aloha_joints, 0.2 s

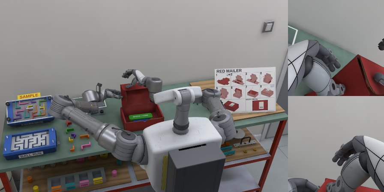R joints 68 36 -66 104 2 -52 111, 736 81 264, 46 62 -63, 83 -5 56, 51, tips 13 16 134, 25 84 136, 7 83 135, -11 84 131. L joints 86 61 -111 94 48 17 137, 735 118 162, -13 -95 -29, -95 4 29, 39, tips 14 -22 134, 25 -77 135, 7 -77 135, -11 -77 131. Torso joints 690. Base. Camera -843 434 1274, 79 -24 -57, -28 -96 1
[1.505, 1.073, -1.934, 1.637, 0.842, 0.300, 2.385, 0.37, 0.014, -0.022, 0.134, 0.025, -0.077, 0.135, 0.007, -0.077, 0.135, -0.011, -0.077, 0.131, 1.189, 0.625, -1.144, 1.816, 0.030, -0.907, 1.930, 0.49, 0.013, 0.016, 0.134, 0.025, 0.084, 0.136, 0.007, 0.083, 0.135, -0.011, 0.084, 0.131, 0.690, 0.000, 0.000, 0.000]

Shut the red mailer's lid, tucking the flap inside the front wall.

[1.529, 1.049, -2.006, 1.572, 0.813, 0.368, 2.409, 0.52, 0.013, -0.015, 0.134, 0.025, -0.088, 0.135, 0.007, -0.088, 0.135, -0.011, -0.088, 0.131, 1.184, 0.619, -1.145, 1.810, 0.019, -0.907, 1.932, 0.52, 0.013, 0.014, 0.135, 0.025, 0.084, 0.136, 0.007, 0.083, 0.135, -0.011, 0.084, 0.131, 0.690, 0.000, 0.000, 0.000]
